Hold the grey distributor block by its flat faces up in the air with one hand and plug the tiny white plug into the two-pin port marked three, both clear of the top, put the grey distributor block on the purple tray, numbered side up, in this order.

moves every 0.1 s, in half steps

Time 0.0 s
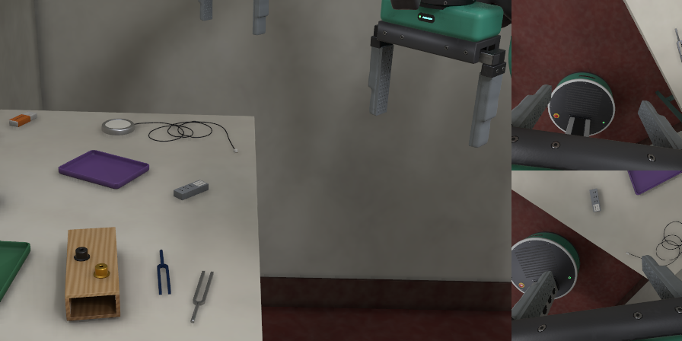C524 R494576566500600501429500570110e544512644 L547570442500600500428500570110e626543405

R503498499 L503498499500500500497
R501506498500506500500 L498502508503500504500e503498499
R497518496500518500494 L494508522507500508493e505492498
R491536491500534500500 L486518538515500516500e504506495
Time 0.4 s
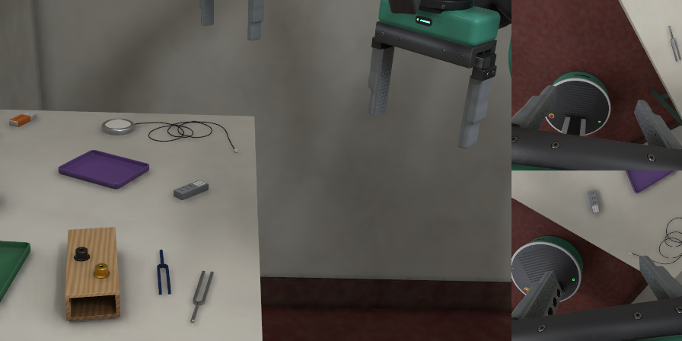C524 R493579565501600501436500577104e543512643 L546572445496600504429495570100e627542404

R486550487500548500496 L477526551521500521491e504534491
R484562483500556500500 L470534568526500528500e500556491
R482568482499560502496 L464540580533500534490e503572490
R479568483499562502500 L460542587536500535500
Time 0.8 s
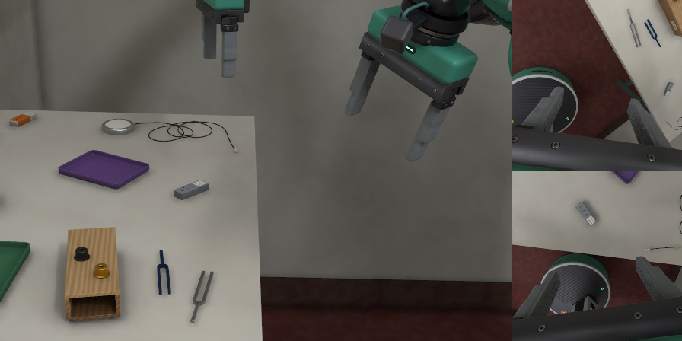C524 R489594562501600501474499597096e537511638 L538580461475594525433465565081e628553402

R479566483499564502495 L461540590537500538490
R482568482500564500500 L461540590537500538500
R482568482499562502496 L462540588537500538491
R479568483497562501500 L462538588535500537500
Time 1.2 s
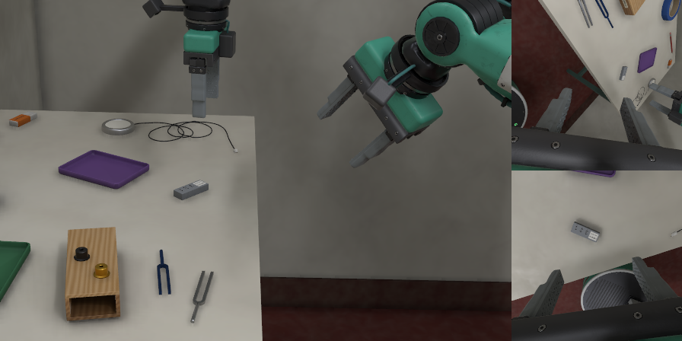C524 R484608558501600501516499599087e528514630 L530588478454576545445436553062e628573403

R479568483497564501496e459518460 L462536588535500537491
R481570484499560502500 L463536586537500538500
R484574483499556502500 L464536585537500538493
R486572487499546502500 L468532576532500535500
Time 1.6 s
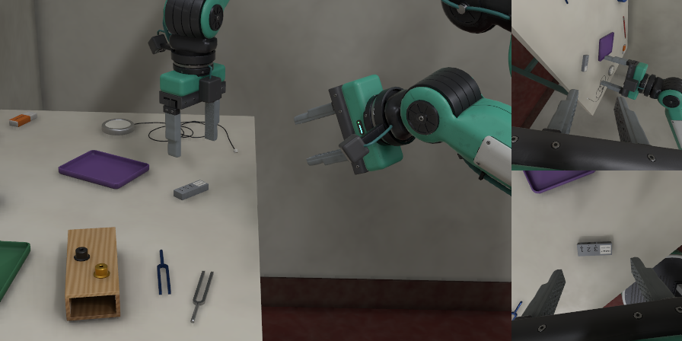C524 R480624554500600501559499581083e519518622 L521597497437547562466412532046e628597411

R492566494499530502500 L475526566525500530500
R497550496497514501500 L484518548521500521500
R501534498 L489512532515500514500
R503518499 L496508518507498508500
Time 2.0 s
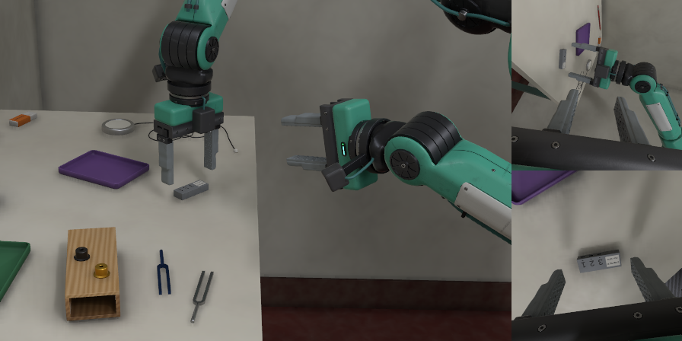C524 R478637554500600500570500572083e514523618 L515602508431524568482403517046e628611420

R503504499 L501502507503498504497
hold
hold
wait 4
R504496500 L504496500
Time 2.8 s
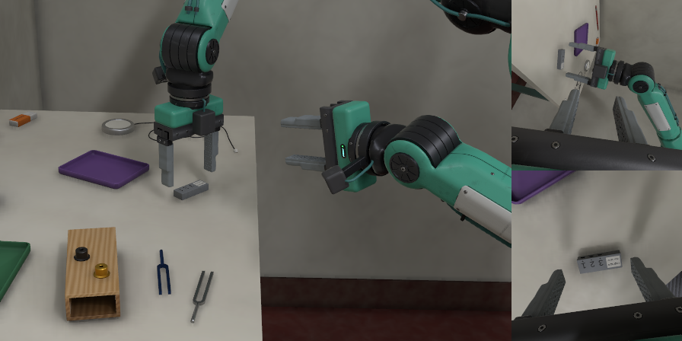C524 R478637553500600500569500572083e514523617 L515602509430523568483403516043e628612421

R504494500 L506496501
hold
hold
R504498502
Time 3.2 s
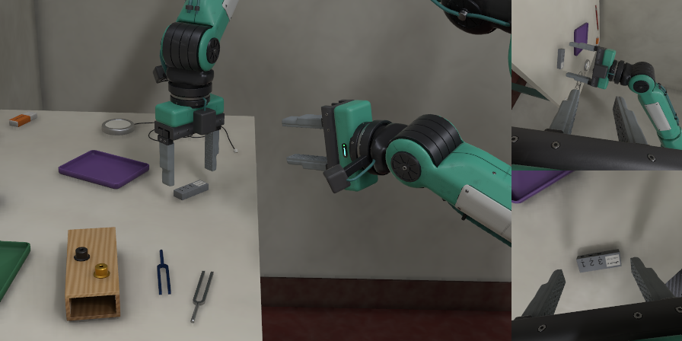C524 R478637553500600500569500572083e514523617 L516602509430523568483403516043e628612421

R505506503502500501500e494498488 L502498501
R505514503e492502485
R505522503e490510489
R503524504500498500500e488518492
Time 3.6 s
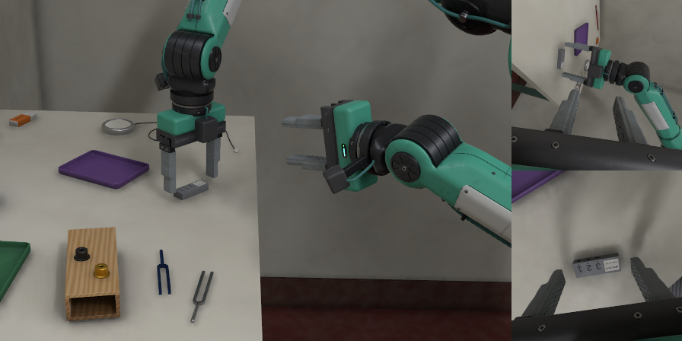C524 R479641554500600500569500572083e513524616 L516602509430523568483403516043e628613421

R503522504e489514490
R504514502
R503504499
hold
R504498500
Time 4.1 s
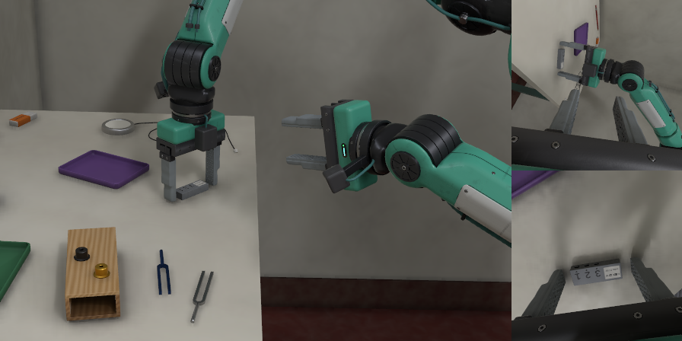C524 R479644554500600501569500573083e512525615 L516602509430523568483403516043e628612421

R504498500500500500465
hold
hold
hold
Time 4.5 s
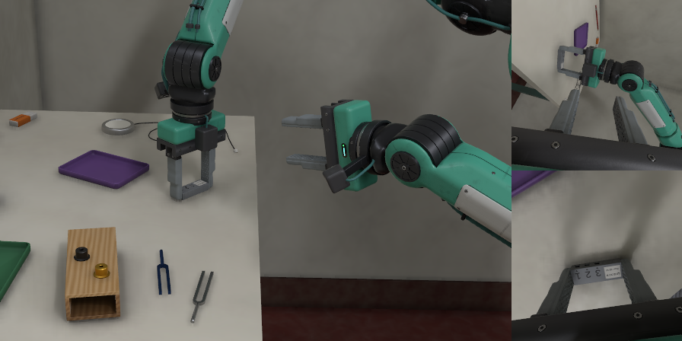C524 R479644554500600501569500573059e512525614 L516602509430523568483403516043e628612421

hold
hold
R502484501 L500502509504502506500
R502468501 L492506521508502511495
R504450497 L485512535512500512500
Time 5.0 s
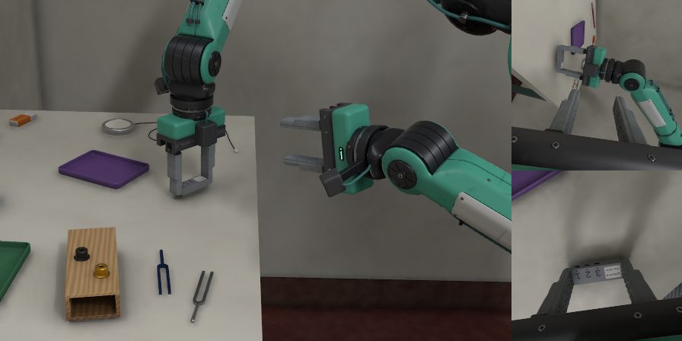C524 R479641554500600500569500573059e513524616 L515603511430519569487402513039e628614423

R506436496 L478514545515500516496
R514422485 L469512554515500516500
R526414473500502500500e521454497 L461510557514500513500
R532414462e520450487 L457508557509500509500
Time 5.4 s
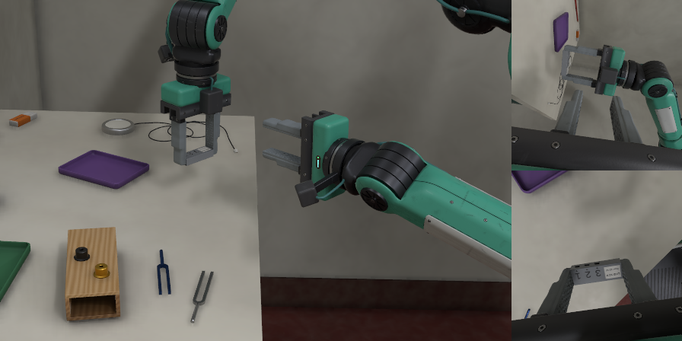C524 R482625551500600500569500572059e518516618 L507606522429504571497400503035e623621435

R537422456 L456504554505500507500
R535436459500502500500 L459500549
R527448467 L465498541
R521462475 L474498530
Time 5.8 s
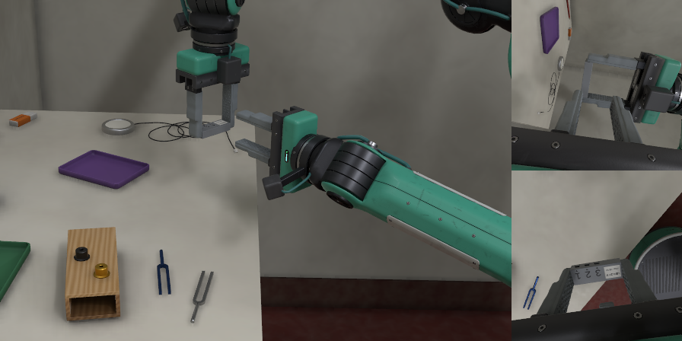C524 R488611542499600500570500571059e522508615 L498607533429500571501400500035e616622448

R514476485 L485498517
R508488493 L495498506
R505494498 L501496503
hold
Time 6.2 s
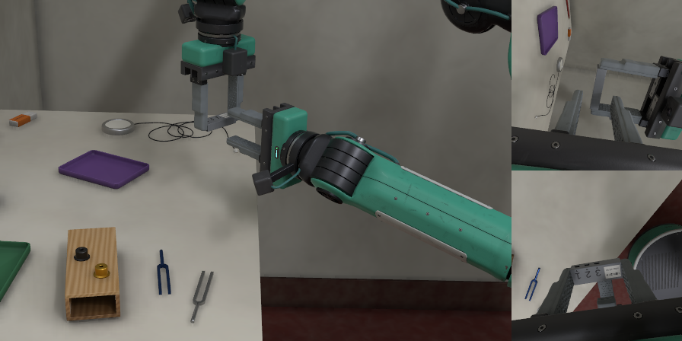C524 R490608540500600500570500571059e522506614 L495607535429500571500400500035e614621451

hold
R502498501 L496498503500498500497
L488498507
L482498514500500500495
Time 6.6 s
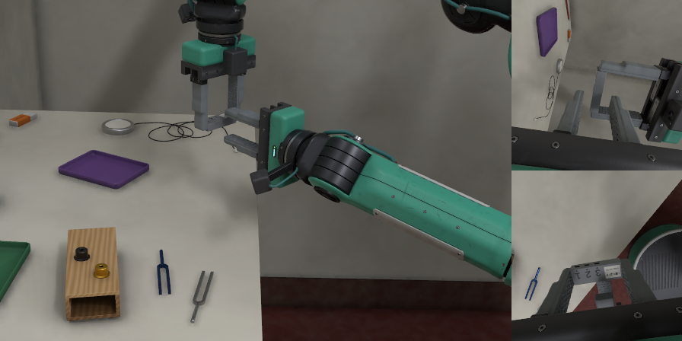C524 R490608540499600500570500571059e522506614 L493607536429500570500400500032e613621453

L482498518500500500492
L485498517
L492496512e488492516
L497496505e493492505
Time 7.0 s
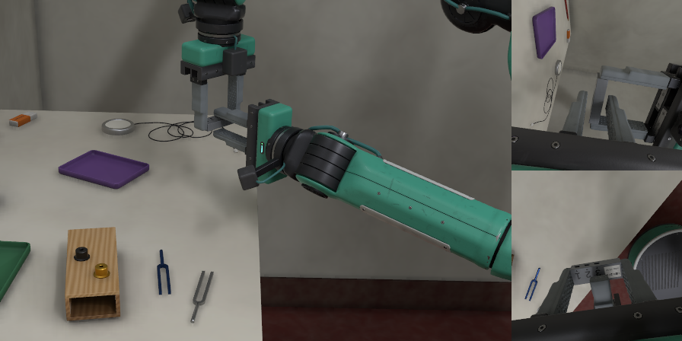C524 R490608540499600500570500571059e522506614 L490607539429500570500400500024e610620458

Le496496503
hold
L504498500500500500476
hold
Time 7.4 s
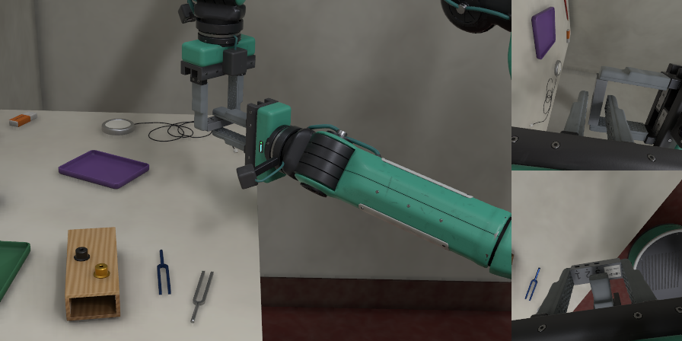C524 R490608540499600500570500571059e522506614 L489607540429500570500400500012e610619457

hold
hold
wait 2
R502496501500500500519
hold
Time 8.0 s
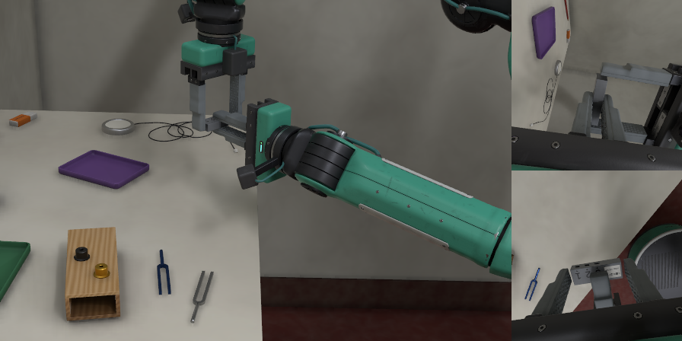C524 R490608540500600500570500571067e522506614 L489607540429500570500400500012e610619457

hold
hold
R497498505
R488498516
R479502534500504500496
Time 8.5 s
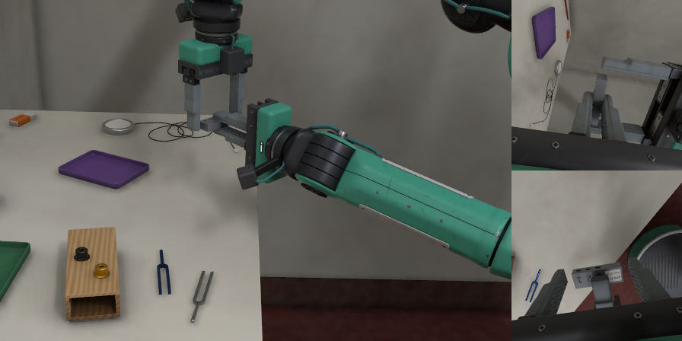C524 R488608542500600500570500571078e522507616 L490607539429500570500400500012e610619457

R474506554500506500500
R483516576500512500486e520518550
R502526597500522500500e536508555
R519534607500528500487e545494550
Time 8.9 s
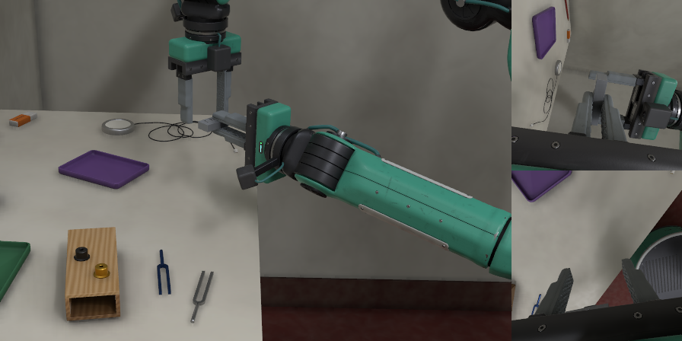C524 R484612558500600500577500564062e528510626 L489607540429500570500400500012e610619457

R530538608502530501500e547482540
R532540609502532501487e546476529
R533542611502532501500e543476521
R531540606500530500490e537480516
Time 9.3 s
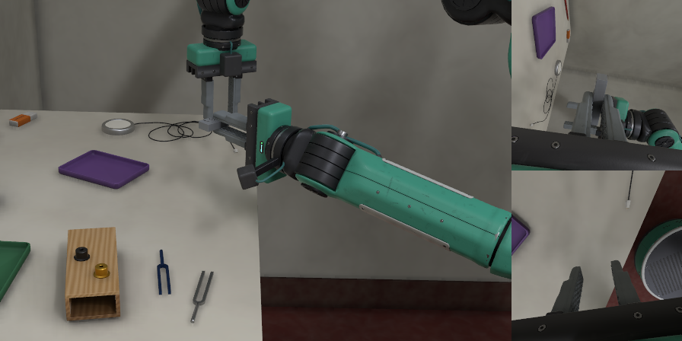C524 R491621582500600500590500544036e539505634 L490607539429500570500400500012e610619457

R528538598501528498500
R523538582503522499495
R518540560502516501500
R513544537502510501500
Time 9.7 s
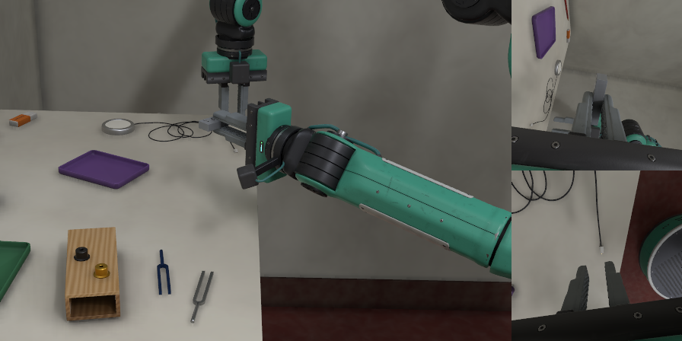C524 R495629598500600500596500529021e543503636 L490607540429500570500400500012e610619457

R508548520500506500500
R505544509500504500500
R503536504
R503522499
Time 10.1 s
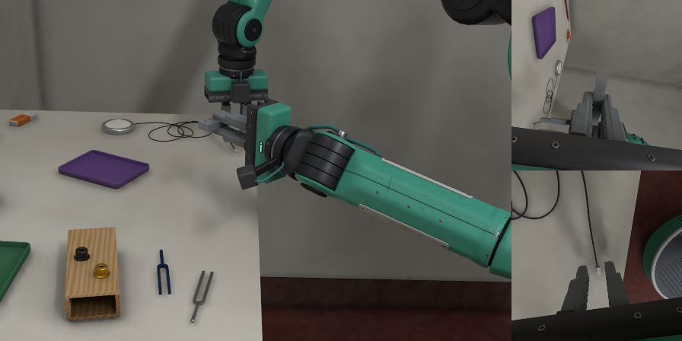C524 R496639603500600500597500524021e538508636 L489607540429500570500400500012e610619457

hold
hold
hold
R502498501
R502500501 L502498501
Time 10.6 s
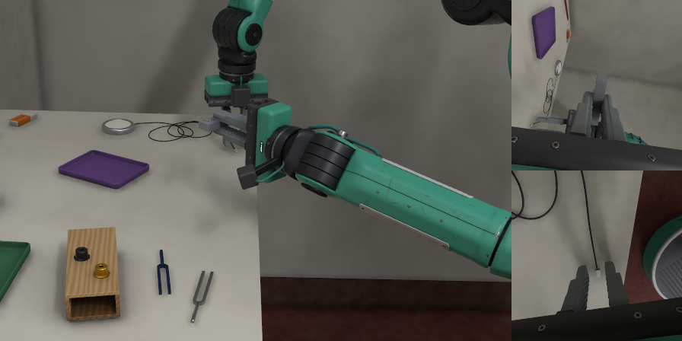C524 R496641602500600500597500525021e537509636 L490607539429500570500400500012e610619457

R502504501
R504506502
R504508502
R503506499
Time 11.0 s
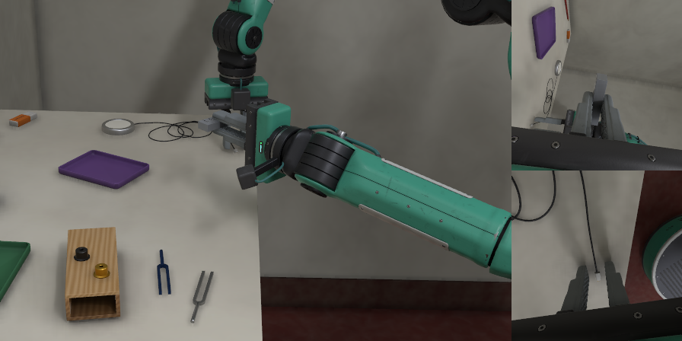C524 R496643603500600500597500525021e536510636 L489607540429500570500400500012e610619458

R503506499
R502504501
R502504501
R502498501
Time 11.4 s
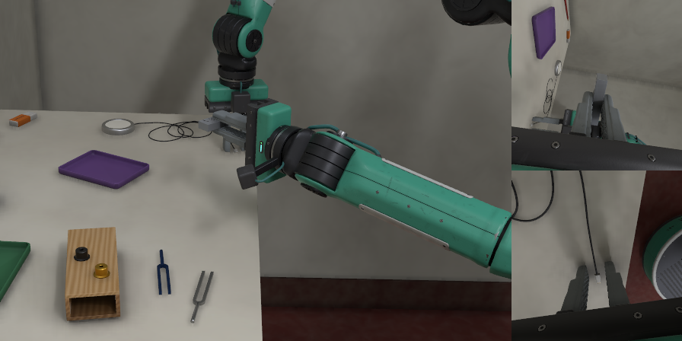C524 R496644603500600500597500525021e535511636 L490607539429500570500400500012e610619458

hold
hold
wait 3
R503498499500500500479
hold
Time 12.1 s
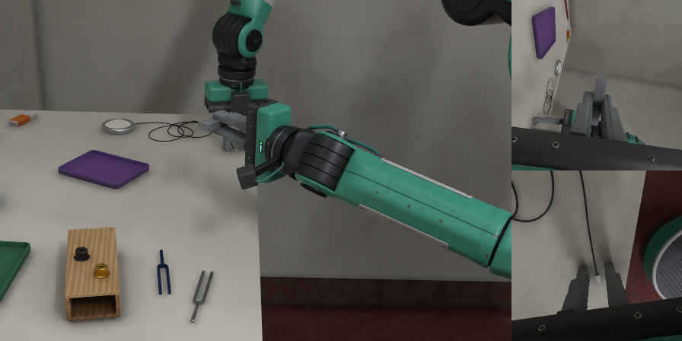C524 R497644603500600500597500524011e536511636 L489607540429500570500400500012e610619458

hold
hold
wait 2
R502484501
R500468500
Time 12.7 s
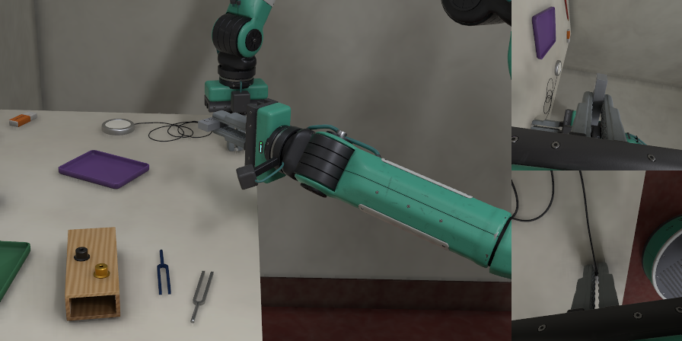C524 R496643603500600500597500525006e536510636 L489607540429500570500400500012e610619457

R501450494500498500500
R498438486500494500500
R489430463500488500500
R480430441500480500500
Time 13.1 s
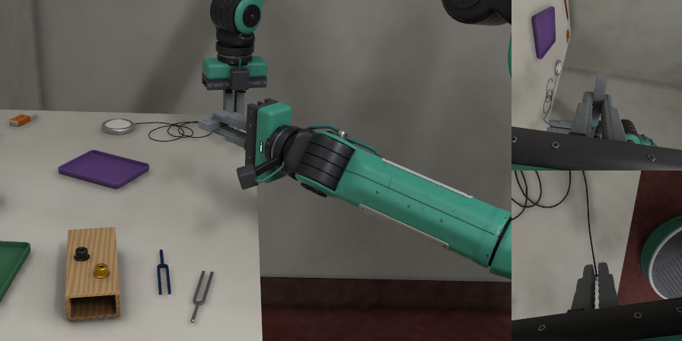C524 R495633600500600500596500528006e542504636 L489607540429500570500400500012e610619457

R471438422500474500500
R467446411500472500500
R467450408500470500500e462524486
R465450407499470502500e458526482
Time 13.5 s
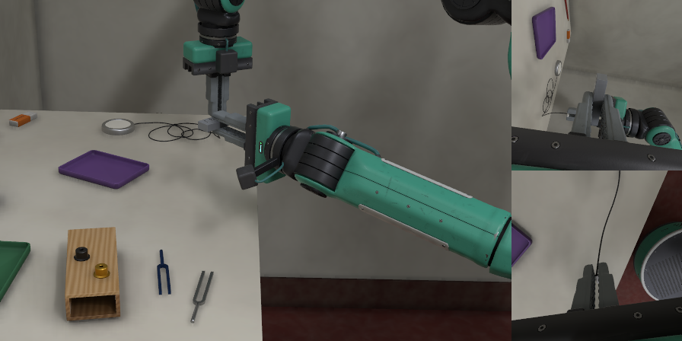C524 R487618580500600501587499549006e538507634 L489607540429500570500400500012e610619458

R467450408499470502500e454530480
R468452414499472502500e454530476
R477458424498476499500e458524471
R487466434498480499500
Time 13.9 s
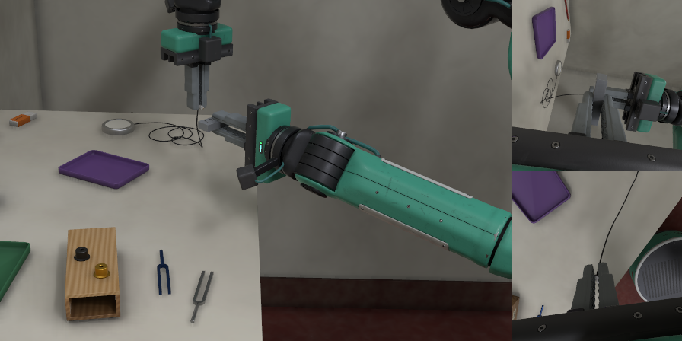C524 R480609561500600501575499566006e529512629 L489607540429500570500400500012e610619457

R500474445499486502500
R512484452499492502500
R518490467
R519496478
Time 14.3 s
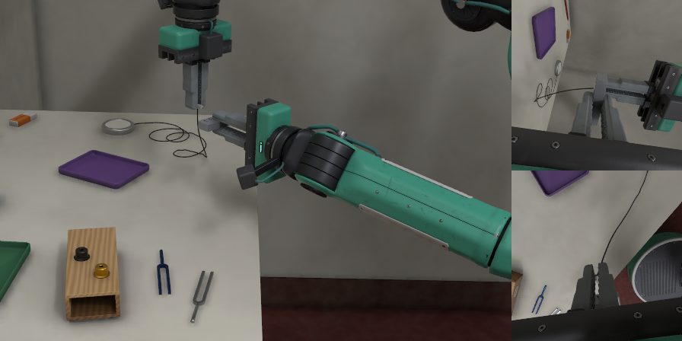C524 R481605551500600501570500571006e525511623 L489607540429500570500400500012e610619457

R513498491
hold
hold
R503498499
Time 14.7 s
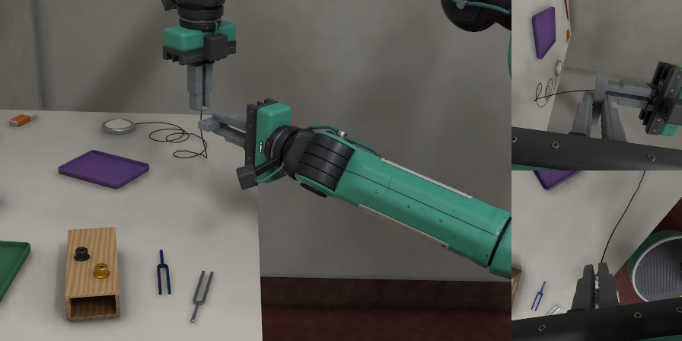C524 R482605550500600500570500571006e525510623 L489607540429500570500400500012e610619457

hold
R505502494500498500500
R510508489
R511510487
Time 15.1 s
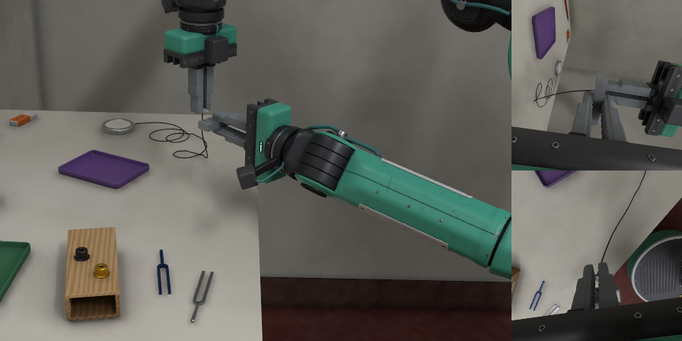C524 R483606548500600500570500572006e524511622 L489607540429500570500400500012e610619457

R509508486497500501500
R509504491
R510500494
hold
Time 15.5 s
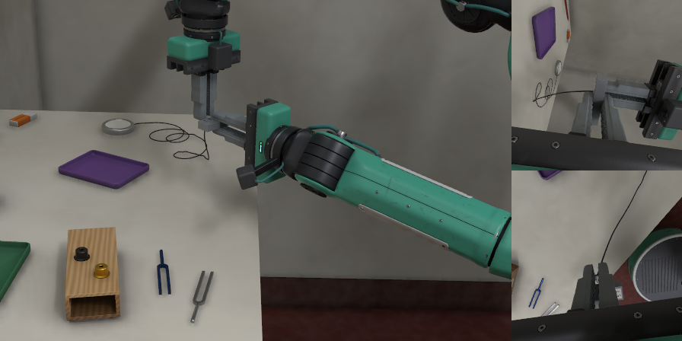C524 R484608546500600499570501572006e523511621 L489607540429500570500400500012e610619457

R506498496
hold
R505498498
R506496496
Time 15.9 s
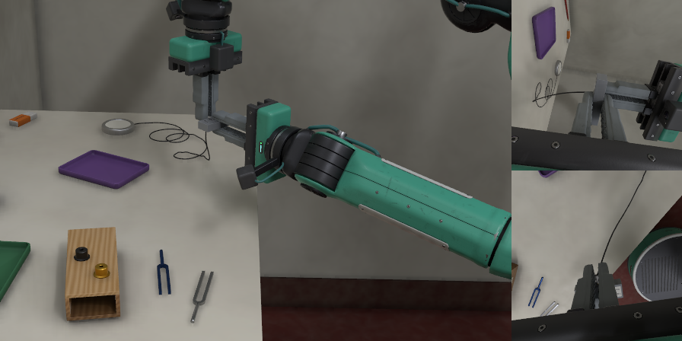C524 R485608545500600499570501572006e523511620 L489607540429500570500400500012e610619457

R506496496
hold
R505498498
hold
hold
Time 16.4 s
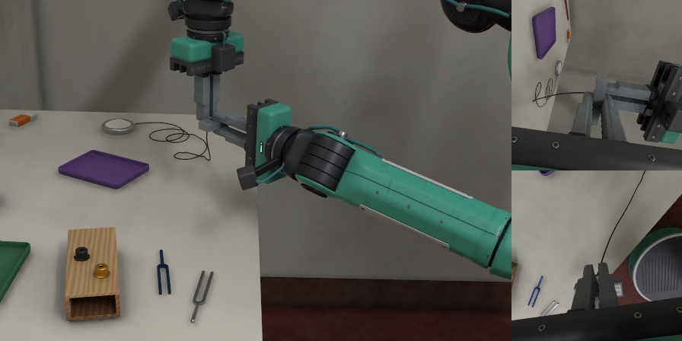C524 R485608545500600499570501572006e523510620 L490607539429500570500400500012e610619457

R506496496
R510498494
R512498493
R512496493
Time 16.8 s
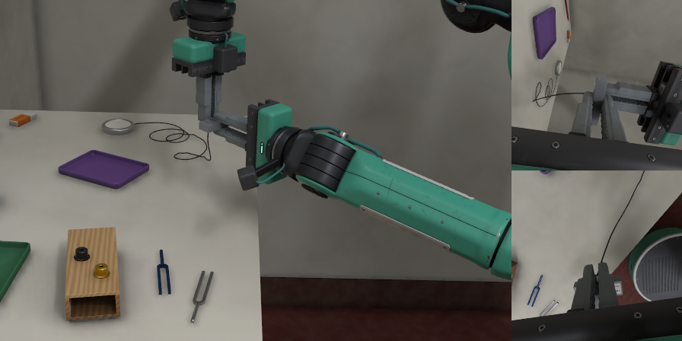C524 R486608544499600500570501572006e523510619 L490607539429500570500400500012e610620457

R512496493
R512498493
hold
hold
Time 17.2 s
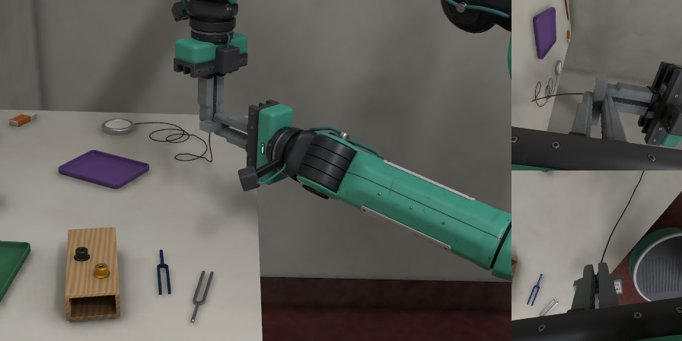C524 R487608543499600500570501572006e522509618 L490607539429500570500400500012e610620457

R507496499
R504496502
R501498503
R500498504
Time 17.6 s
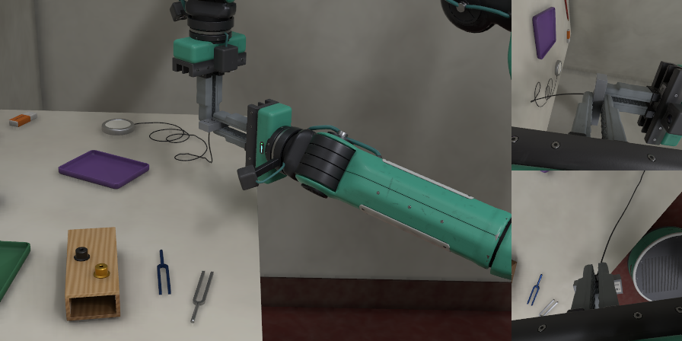C524 R486608544500600499570501572006e522510619 L490607539429500570500400500012e610619457

hold
hold
hold
R503498499500500500540
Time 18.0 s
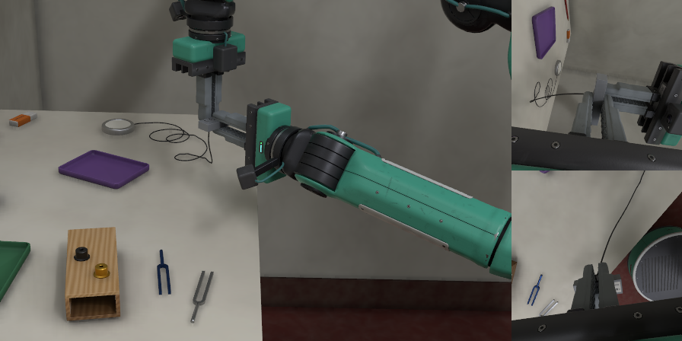C524 R486608544500600499570501572008e523510620 L489607540429500570500400500012e610619457

R503498499500500500540
R502498501500500500540
R504496502500500500538
hold
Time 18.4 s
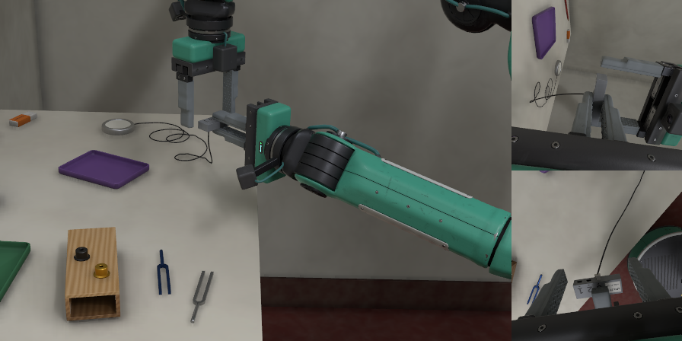C524 R486608544500600499570500572078e523510620 L489607540429500570500400500012e610619458

hold
R507498495
R513500486
R518500482
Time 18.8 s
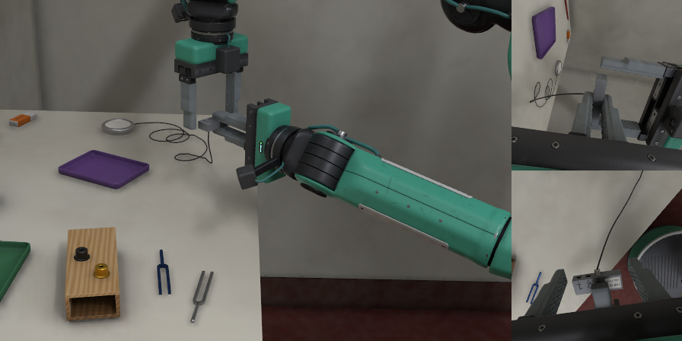C524 R488608542500600499570500572078e522510618 L489607540429500570500400500012e610619457

R520498481
R515498487
R507496495
hold
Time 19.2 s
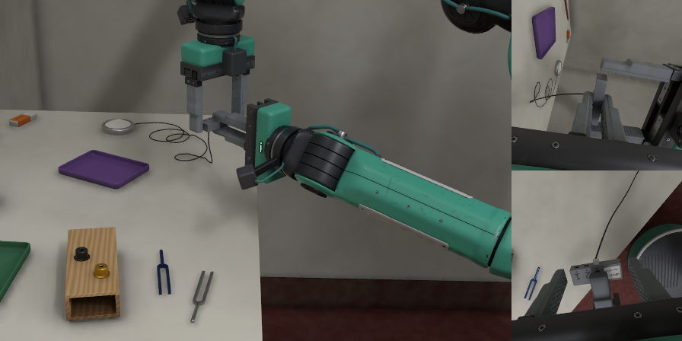C524 R490608540500600499570500572078e522509616 L489607540429500570500400500012e610619457

hold
R504498500500500500470
hold
hold
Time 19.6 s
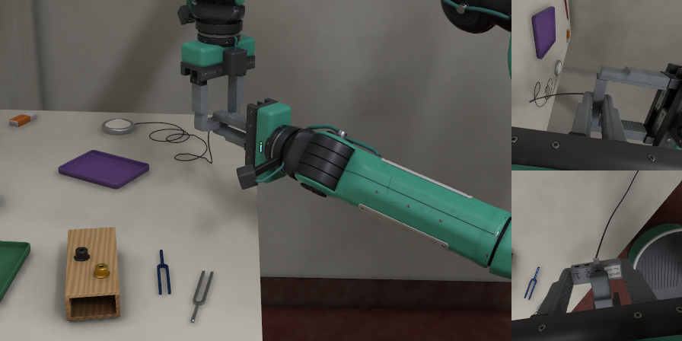C524 R490608540500600499570500572059e522509616 L489607540429500570500400500012e610619457

hold
R502498501
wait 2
L504496500500500500522
hold
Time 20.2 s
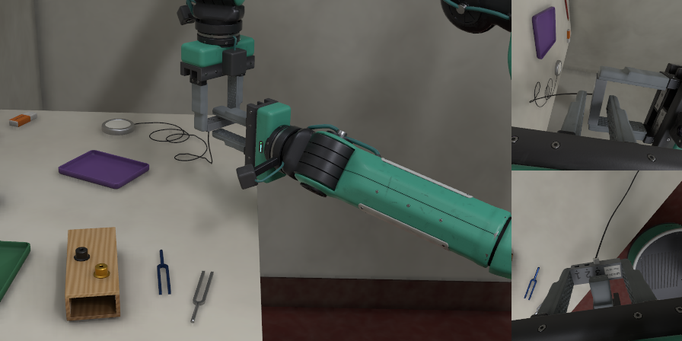C524 R490608540500600499570500572059e522509616 L489607540429500570500400500034e609619457

hold
hold
R497496505 L509498495
R488498516500502500500 L519498485
R473502529500508500500 L532496471
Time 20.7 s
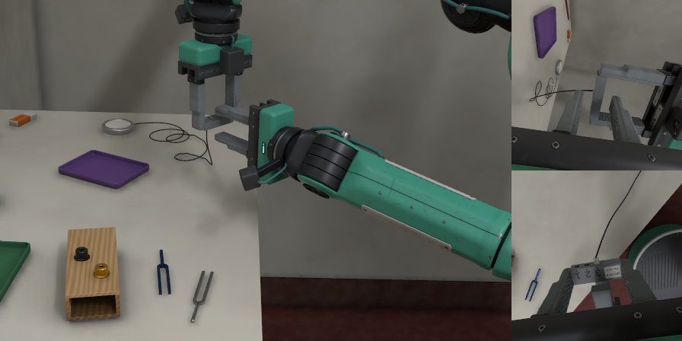C524 R488608542500600499570500571059e522509617 L491607538429500570500400500034e611619455

R457508544502518501500 L545496457
R443514553502532501500e500514513 L553498450
R437520556500544500500e497514510 L553498450
R433524561500552500500 L546496460
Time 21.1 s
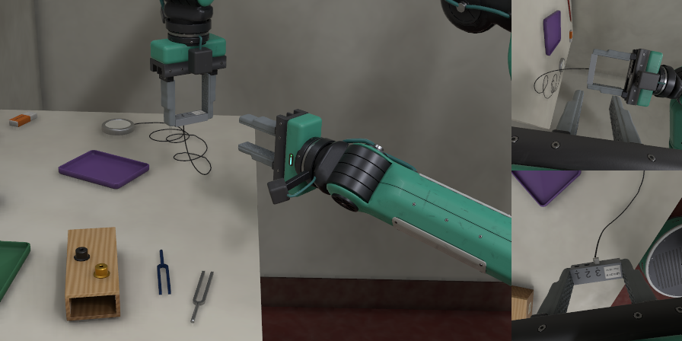C524 R478611551500600499582500558059e522513621 L500607529429500570500400500034e618620441

R432528563502554501500 L533496474
R433528561502554501500 L520498485
R430528562499556502500
R431526560499556502500e483524494
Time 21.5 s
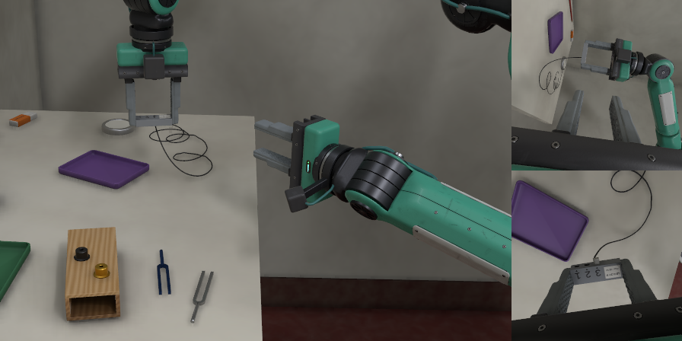C524 R460618566500600499599500514059e520518623 L505607524429500570500400500034e622621437

R433528561502556501500e479524488
R437528552502550501500e475530483
R443532539500544500500e473532478
R454534522499534502500e469532472
